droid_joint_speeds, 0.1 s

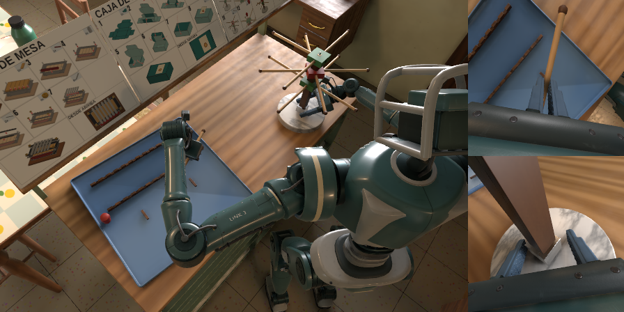R joints 54 10 -58 50 106 -58 -78, 565 53 860, 2 85 -52, 100 -2 0, 67. L joints 94 117 -92 116 -83 78 -28, 275 512 993, 26 -12 -96, -45 -89 -1, 9. Torso joints 414. Base. Camera -319 466 1916, 53 -9 -84, -10 -99 4

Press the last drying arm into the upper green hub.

[0.02, -0.06, -0.19, -0.23, 0.24, 0.09, -0.23, 0.40, 0.30, -0.40, -0.15, 0.39, 0.11, 0.13, -0.02, 1.00, 0.060, 0.000, 0.000, 0.00]
